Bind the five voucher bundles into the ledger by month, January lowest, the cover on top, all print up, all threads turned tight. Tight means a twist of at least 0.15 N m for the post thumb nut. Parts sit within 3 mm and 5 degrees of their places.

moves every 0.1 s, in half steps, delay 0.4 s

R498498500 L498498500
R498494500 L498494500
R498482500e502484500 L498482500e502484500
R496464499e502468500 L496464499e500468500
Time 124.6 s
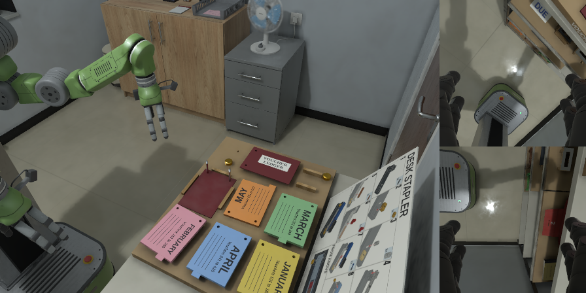C540 R389652362513599505591490460126t518426647i518574647m482574647r482426647e314622381 L446652469509599494522492403126t518574647i518426647m482426647r482574647e369619476

R496448499e502454498 L496448499e502454500
R496446499e502450498 L496446499e502450500
R498448500e502448498 L498446500e502448500
R498454500e502452500 L498452500e502452500
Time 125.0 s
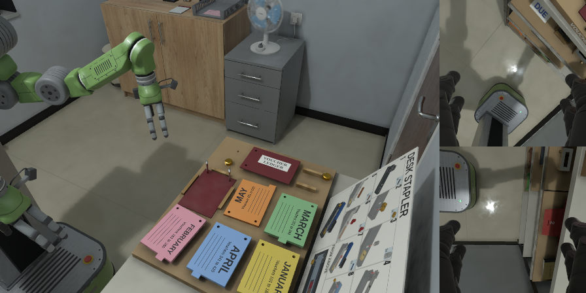C540 R389649362513599505591490460126t518426647i518574647m482574647r482426647e315621381 L446649469509599494522492403126t518574647i518426647m482426647r482574647e369617476

R498454500e502456500 L498454500e502456500
R498456500e500458500 L498456500e502458500
R498460500e500460500 L498460500e500460500
R496474499e498470502 L496472501e498470500
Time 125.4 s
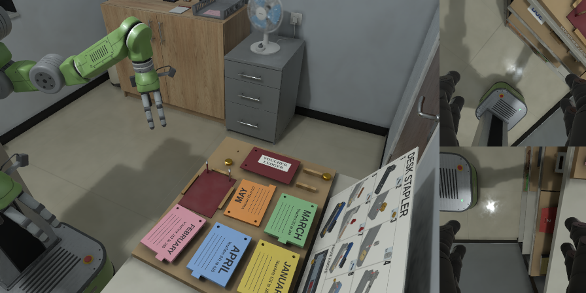C540 R389638362513599505591490460126t518426647i518574647m482574647r482426647e315611381 L446639469509599494522492403126t518574647i518426647m482426647r482574647e369607476

R496490501e500488500
Re500498500 Le500498500
hold
hold
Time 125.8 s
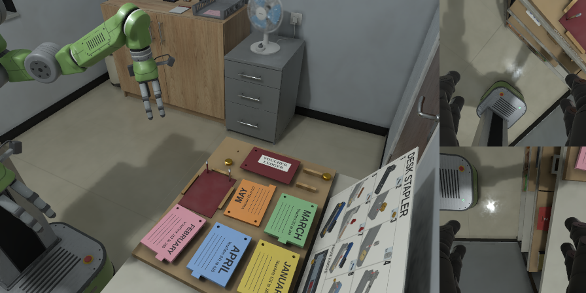C540 R389630362513599505591490460126t518426647i518574647m482574647r482426647e315601381 L446630469509599494521492403126t518574647i518426647m482426647r482574647e369598476

hold
B501501500
B505504500
L498498500 B512509500
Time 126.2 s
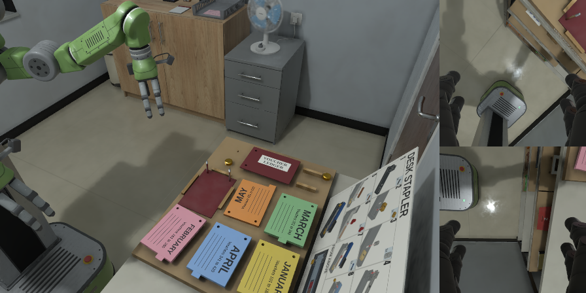C540 R389630362513599505591490460126t518426647i518574647m482574647r482426647e314600381 L446630469509599494522492403126t518574647i518426647m482426647r482574647e369597476

B521515500
B529521499
B535526499
B541530499
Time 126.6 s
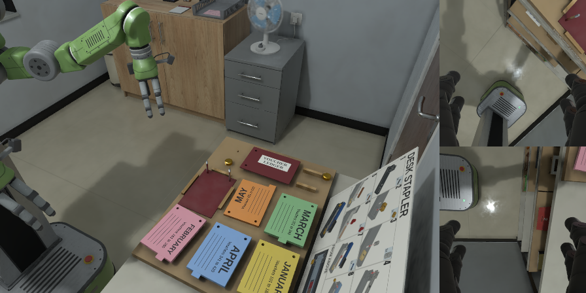C540 R390629362513599505591490460126t518426647i518574647m482574647r482426647e315600381 L447629469509599494522492403126t518574647i518426647m482426647r482574647e370597476

B546534499
B551538499
B554540499
B558542499
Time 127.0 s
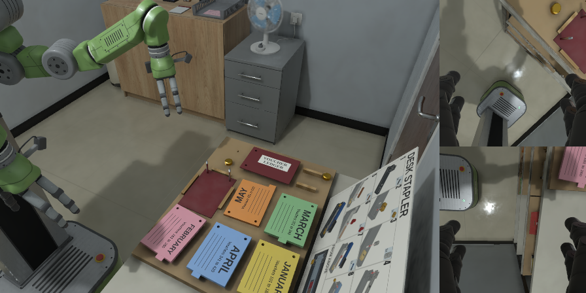C540 R405630364513599505591490460126t518426647i518574647m482574647r482426647e328600383 L462630470509599494521492403126t518574647i518426647m482426647r482574647e383597478

B559543499
B560544499
B559544499
B558543499
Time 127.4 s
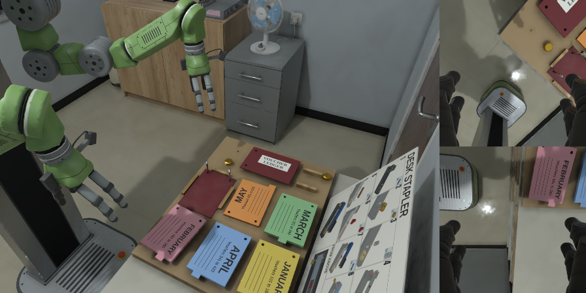C540 R430630367513599505591490460126t518426647i518574647m482574647r482426647e353600386 L488630474509599494521492403126t518574647i518426647m482426647r482574647e408596481

B555541499
B551538499
B547535499
B542531499
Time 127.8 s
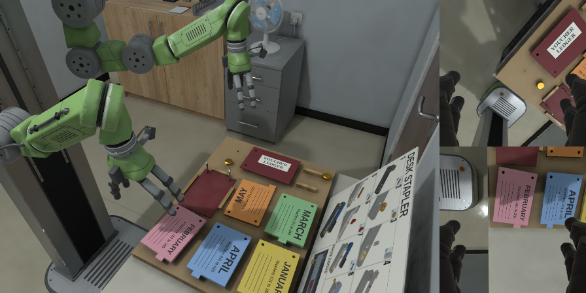C540 R461630371513599505591490460126t518426647i518574647m482574647r482426647e383600390 L519630477509599494521492402126t518574647i518426647m482426647r482574647e438596485

B536526499
B530521499
B523516500
B515511500
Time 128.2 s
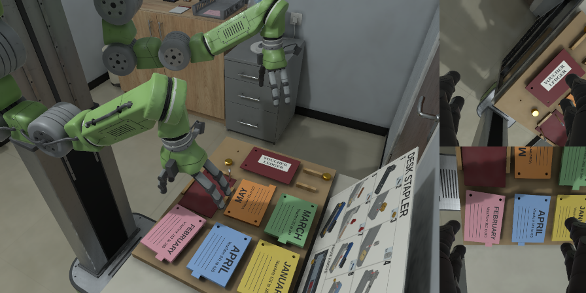C540 R486630374513599505591490459126t518426647i518574647m482574647r482426647e409600394 L545630480509599494521492402126t518574647i518426647m482426647r482574647e464596488

B507505500
hold
hold
hold
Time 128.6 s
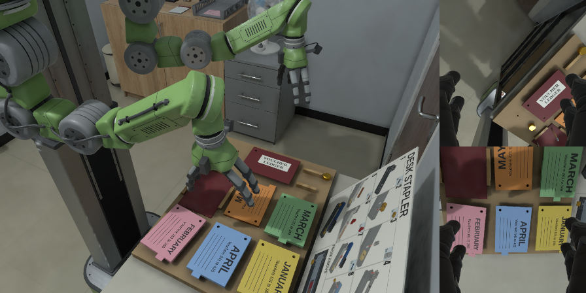C540 R500630376513599505591491459126t518426647i518574647m482574647r482426647e424600396 L559630482509599494520492402126t518574647i518426647m482426647r482574647e480596490

hold
hold
hold
hold
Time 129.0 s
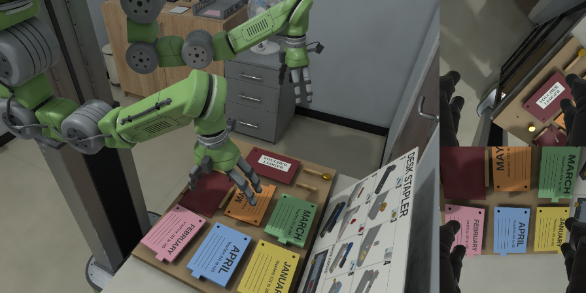C540 R500629376513599505591490459126t518426647i518574647m482574647r482426647e426600396 L559629482509599494520492402126t518574647i518426647m482426647r482574647e482596490

hold
hold
hold
Lt500501500i500499500m500499500r500501500
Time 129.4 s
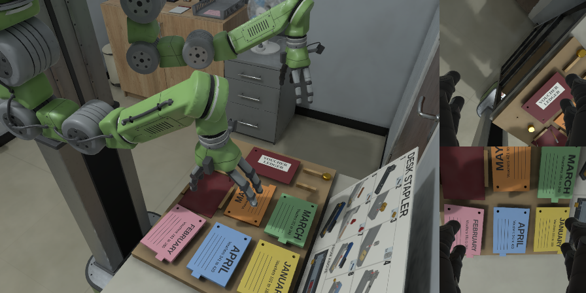C540 R501630375513599505591491459126t518426647i518574647m482574647r482426647e427600396 L560630482509599494520492402126t518574647i518426647m482426647r482574647e482596490

Lt500507497i500493497m500493497r500507497
Lt500516490i500483491m500483491r500517491
Lt500523484i500476485m500476485r500524485
Lt500521484i500478485m500478485r500522485
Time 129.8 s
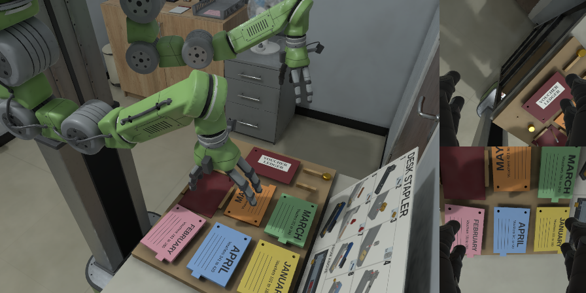C540 R501630376513599505591490459126t518426647i518574647m482574647r482426647e426600396 L559630482509599494520492402126t518574647i518426647m482426647r482574647e482596490

Lt500513489i500486489m500486489r500514489
Lt500505495
hold
hold
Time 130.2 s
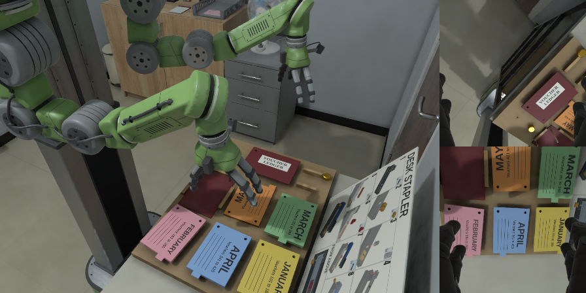C540 R501630376513599505591490459126t518426647i518574647m482574647r482426647e426600396 L560630482509599494520492402126t518593635i518407637m482407637r482593637e482596490

Rt500499499i500501499m500501499r500499499
Rt500493496i500508496m500508496r500492496
Rt500483490i500518491m500518491r500482491
Rt500477484i500524485m500524485r500476485
Rt500480484i500521485m500521485r500479485
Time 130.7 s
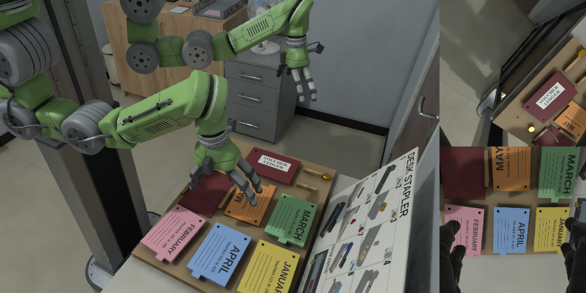C540 R501630376513599505591490459126t518426647i518574647m482574647r482426647e426600396 L559630482509599494520492402126t518601627i518398629m482398629r482602629e482596490

hold
hold
Ri500503498m500503498r500497498
hold
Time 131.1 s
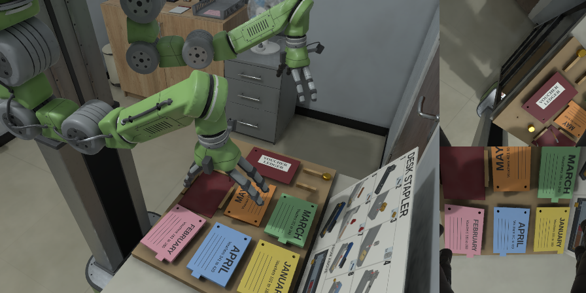C540 R501630376513599505591490459126t518407634i518592637m482592637r482408637e426600396 L559630482509599494520492402126t518602627i518398628m482398628r482602628e482596490

R500502498t500505504i500494503m500494503r500506503
R506508491t500510509i500487508m500487508r500513508
R513520480500500502500t500512510i500487508m500487508r500513508
R528536466499502506500t500512509i500488508m500488508r500512508
R542554454497502506500t500512509i500488508m500488508r500512508
R555568440497502508500t500511507i500488508m500488508r500512508
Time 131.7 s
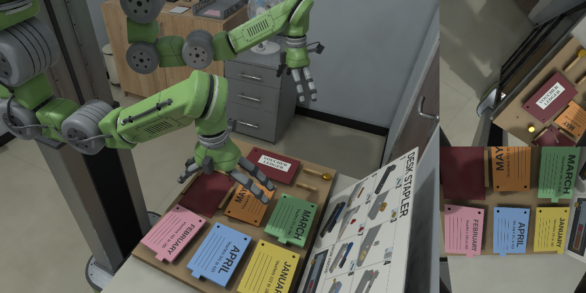C540 R501630375513599505591490459126t518400628i518601630m482601630r482399630e427600396 L559630482509599494520492402126t518602627i518398628m482398628r482602628e482596490

R560576433497502508500t500510506i500488507m500488507r500512507
R562578429495504507500t500510504i500488505m500488505r500512505
R558576433495504507500i500488502m500488502r500512502
R551566439495502505500t500506501i500489501m500489501r500511501
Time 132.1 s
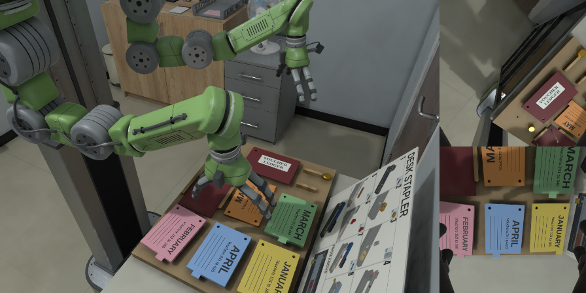C540 R507637369509599504591493459126t518415640i518585640m482585640r482415640e433602392 L559630482509599494520492402126t518602627i518398628m482398628r482602628e482596490

R540552452495502503500t500504500i500495500m500495500r500505500
R528536468t500505500i500496500m500496500r500504500
R515520482t500503500
R503508492498500498500t500503500
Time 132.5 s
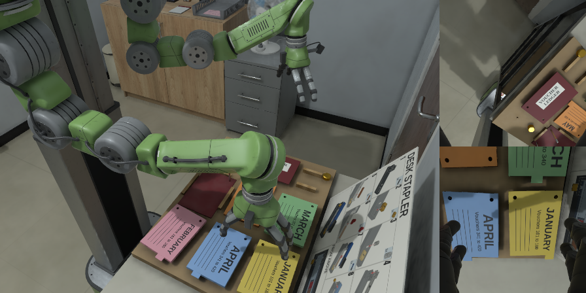C540 R519653355502600502590499457126t518428647i518570647m482570647r482430647e448604384 L560630482509599494520492402126t518602627i518398628m482398628r482602628e482597490

R498500498t500504500
Rt500504501i500492501m500492501r500508501
Rt500500499i500500499m500500499r500500499
Rt500504501i500494501m500494501r500506501
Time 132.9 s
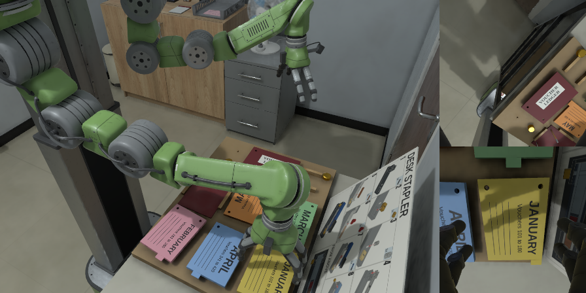C540 R526661348500600501590501456113t518434647i518563647m482563647r482437647e455602380 L559630482509599494520492402126t518602627i518398628m482398628r482602628e482596490

Rt500500499i500504499m500504499r500496499
Ri500503500m500503500r500497500
R496498499
hold
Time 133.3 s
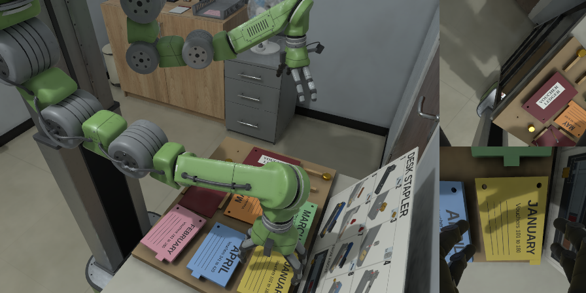C540 R526662347500600500590500456105t518437647i518559647m482559647r482441647e455603379 L559630482509599494520492402126t518602627i518398628m482398628r482602628e482596490

hold
hold
R498512502
R498524502
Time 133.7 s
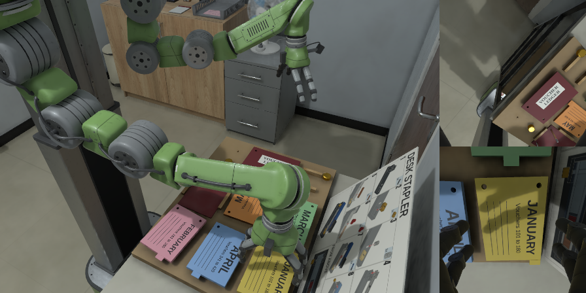C540 R526662347500600500590500456109t518438646i518562647m482562647r482438647e455603379 L559630482509599494520492402126t518602627i518398628m482398628r482602628e482596490

R498536502e504504499
R498538502
R496536501
R496528501500502500500
R498514500
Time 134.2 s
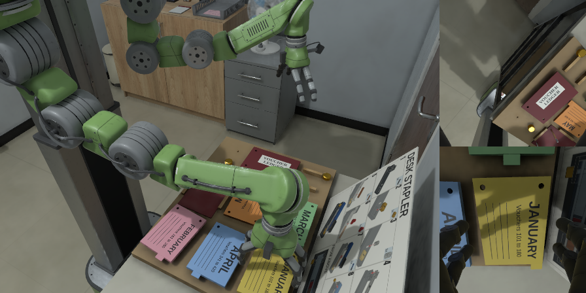C540 R526665347500600500590500456109t518437646i518562647m482562647r482438647e455604380 L559630482509599494520492402126t518602627i518398628m482398628r482602628e482596490

hold
hold
Rt500505501i500498500m500498500r500502500
Rt500507501i500496500m500496500r500504500
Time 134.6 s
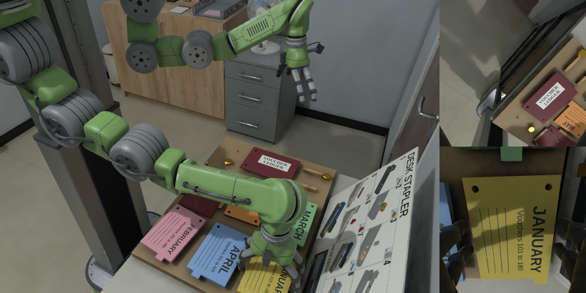C540 R526672348500600500590500455109t518437646i518562647m482562647r482438647e455605380 L559630482509599494520492402126t518602627i518398628m482398628r482602628e482596490

Rt500506500i500496500m500496500r500504500
Rt500501500i500496500m500496500r500504500
Rt500497500i500501500m500501500r500504500
Rt500503501i500492501m500492501r500508501
Rt500510501i500483501m500483501r500516501
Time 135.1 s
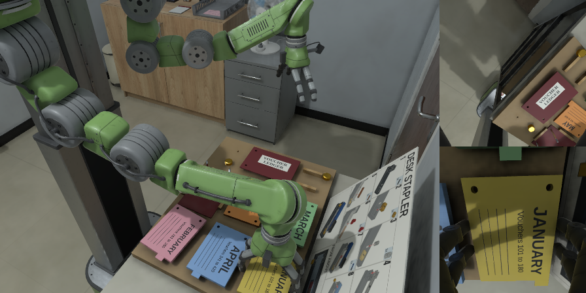C540 R526672348500600500589500455103t518442647i518560647m482560647r482440647e456605380 L559630482509599494520492402126t518602627i518398628m482398628r482602628e482596490

Rt500515501i500475501m500475501r500523501
R496496499i500477501m500477501r500524501
R496490499t500514501i500478501m500478501
R496482499i500479501m500479501
R498468500
R498460500
R498462502
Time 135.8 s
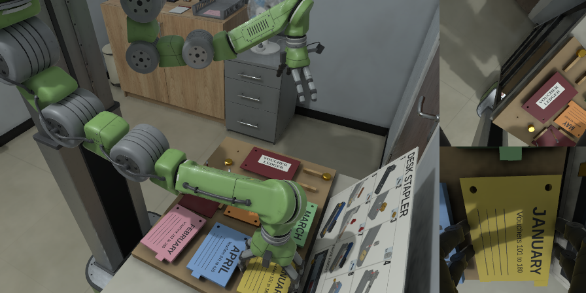C540 R526672348500600500590500455099t518442647i518557647m482558647r482442647e456605380 L559630482509599494520492402126t518602627i518398628m482398628r482602628e482596490

R496474501
hold
R498494500
hold
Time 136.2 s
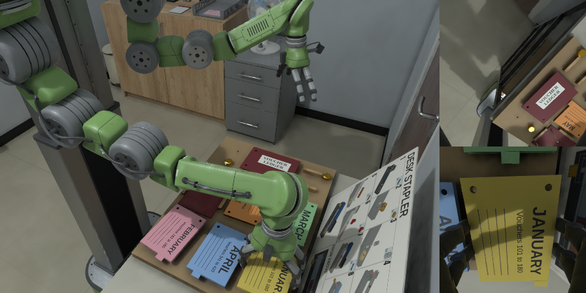C540 R526666347500600500589500455099t518442647i518557647m482558647r482442647e455604380 L559630482509599494520492402126t518602627i518398628m482398628r482602628e482596490

hold
R490498511
R482496525
R470494548
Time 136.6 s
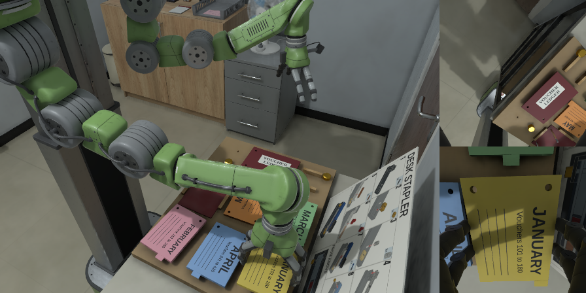C540 R526664348500600500590500455099t518442647i518557647m482558647r482442647e455603380 L559630482509599494520492402126t518602627i518398628m482398628r482602628e482596490

R460490568
R449490587
R443488600
R440488604502502502500
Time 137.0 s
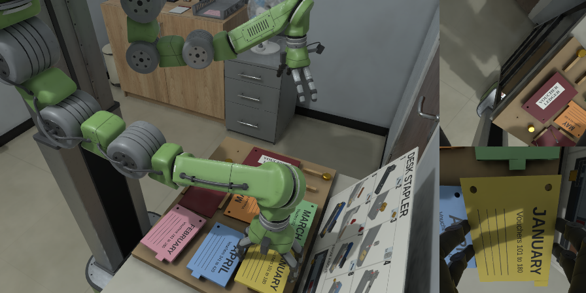C540 R524663351500600500589500455099t518442647i518557647m482558647r482442647e454604381 L560630482509599494520492402126t518602627i518398628m482398628r482602628e482596490

R442488604
R442490604502502502500
R440490604
R440490604
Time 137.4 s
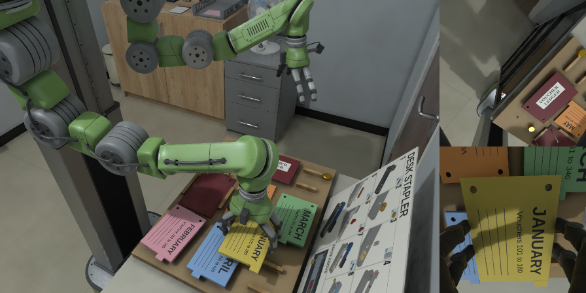C540 R514661369501600500589499455099t518442647i518557647m482558647r482442647e443611391 L559630482509599494520492402126t518602627i518398628m482398628r482602628e482596490

R440490604502502502500
R442490604
R445490598
R452496581502502500500
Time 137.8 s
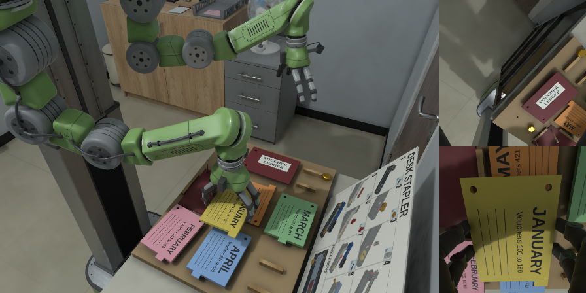C540 R503659390500600500589500454099t518442647i518557647m482558647r482442647e430616400 L559630482509599494520492402126t518602627i518398628m482398628r482602628e482596490

R464502561
R478512537
R489518518
R495514505
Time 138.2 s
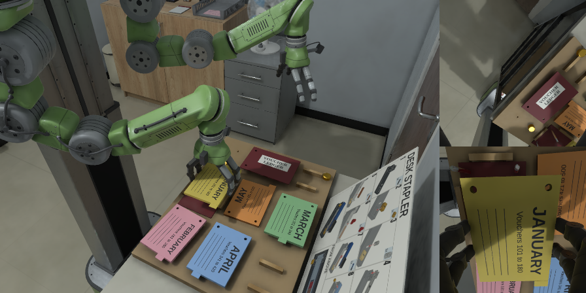C540 R492657410500600500589500453099t518442647i518557647m482558647r482442647e419618406 L559630482509599494520492402126t518602627i518398628m482398628r482602628e482596490

hold
hold
hold
R498502500
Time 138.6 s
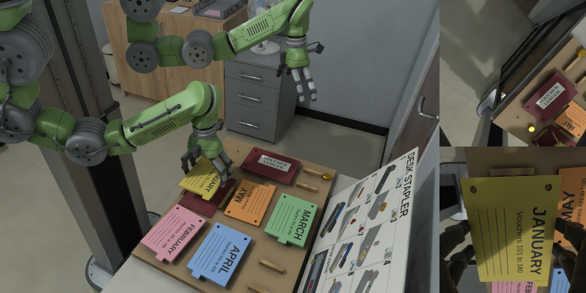C540 R488660417500600501588500453099t518442647i518557647m482558647r482442647e415620408 L559630482509599494520492402126t518602627i518398628m482398628r482602628e482596490

R500504498
R500508498
R500510500
R498512500
R496512499
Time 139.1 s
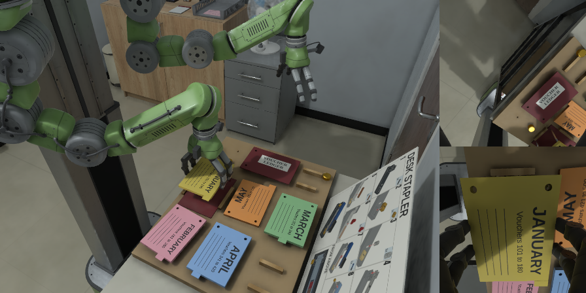C540 R488660417500600501588501453099t518442647i518557647m482558647r482442647e415621408 L559630482509599494520492402126t518602627i518398628m482398628r482602628e482596490

R496518499
R498526500
R498532500
R498532500
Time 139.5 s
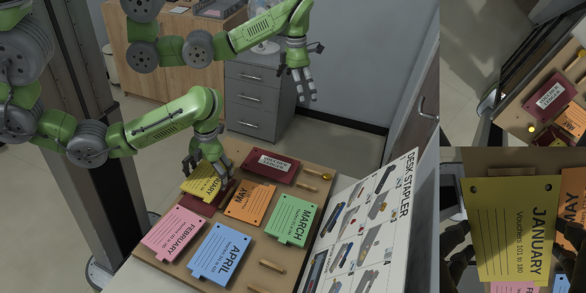C540 R489663417499600501588501453099t518442647i518557647m482558647r482442647e415622408 L559630482509599494520492402126t518602627i518398628m482398628r482602628e482596490

R498526500
R496518499t500511501i500484501m500484501r500518501
R496508499t500504501i500495501m500495501r500506501
Rt500499500i500501500m500501500r500499500
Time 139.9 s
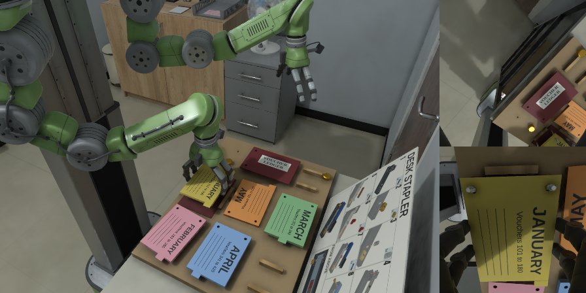C540 R488668417499600501588501453099t518442647i518557647m482558647r482442647e415625408 L559630482509599494520492402126t518602627i518398628m482398628r482602628e482596490

R498500500t500499500i500501500m500501500r500499500
Rt500498500i500501500m500502500r500498500
Rt500498500i500502500m500502500r500498500
Rt500494500i500505500m500506500r500495500
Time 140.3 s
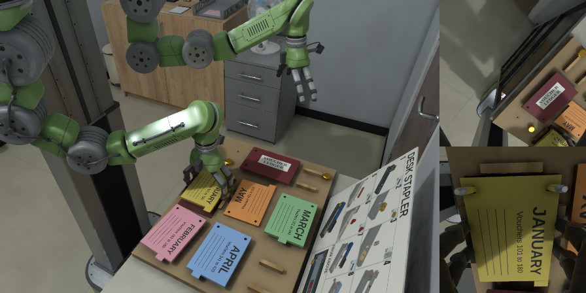C540 R488672417500600501588501453100t518442647i518558647m482558647r482442647e414627408 L559630482509599494520492402126t518602627i518398628m482398628r482602628e482596490

Rt500496500m500506500
Rm500506500
Rm500501500
hold
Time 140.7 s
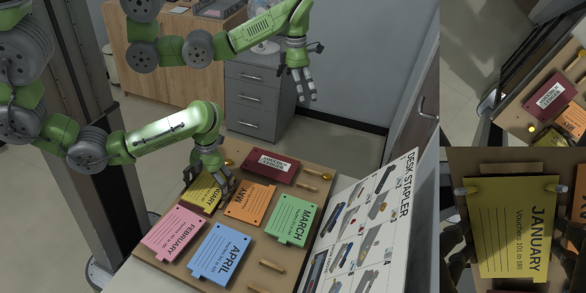C540 R488672417500600501588500453105t518439647i518560647m482560647r482439647e414627408 L559630482509599494520492402126t518602627i518398628m482398628r482602628e482596490

hold
Rm500499500
hold
hold
R497488495
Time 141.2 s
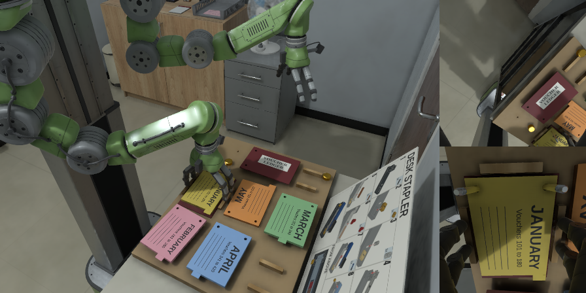C540 R488672417500600501588501453113t518435647i518564647m482565647r482435647e414627408 L559630482509599494520492402126t518602627i518398628m482398628r482602628e482596490

R493478491
R483474471498502500500
R468478448498504500500
R454480421500506500500
R443480403500508500500
R436480394498510500500
R437482392498508502500
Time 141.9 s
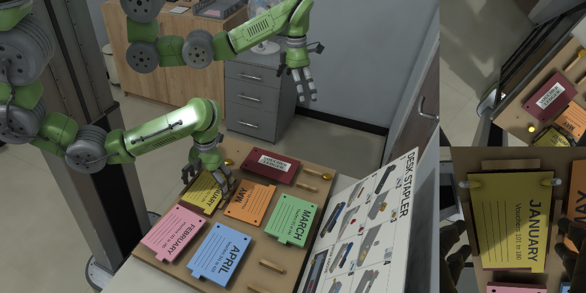C540 R487669415500600500588500452113t518435647i518564647m482565647r482435647e413626407 L559630482509599494520492402126t518602627i518398628m482398628r482602628e482596490

R443484401498508502500
R453486417498506502500
R467488442498504502500e487486504
R480492464498502502500
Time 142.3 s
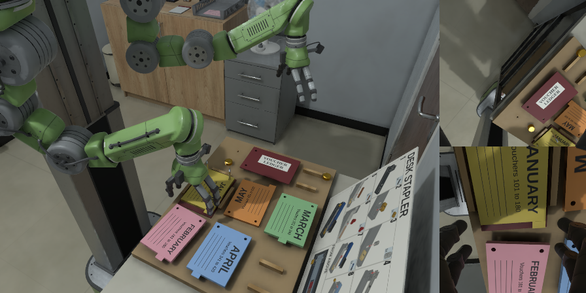C540 R477665397501600501585500448113t518435647i518564647m482565647r482435647e403624405 L559630482509599494520492402126t518602627i518398628m482398628r482602628e482596490

R489498482498502500500
hold
hold
R498498502
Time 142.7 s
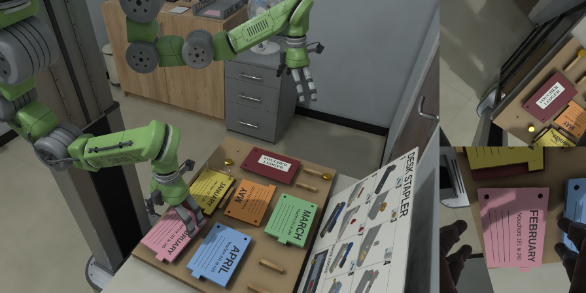C540 R468662380501600500583500444113t518435647i518564647m482565647r482435647e398622406 L559630482509599494520492402126t518602627i518398628m482398628r482602628e482596490

R498500502
R498512502
R500524502
R498536502500500502500
